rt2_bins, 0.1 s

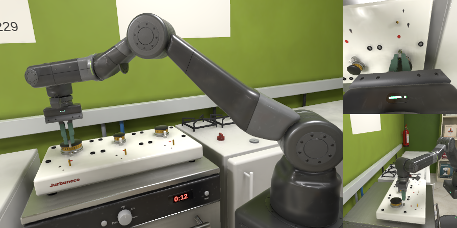R 646 404 978, 0 -1 -100, 26 97 -1, 9. Base. Camera -159 528 1215, 80 -56 -23, -58 -81 -7

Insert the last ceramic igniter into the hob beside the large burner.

0 128 129 128 128 128 128 255 128 128 128
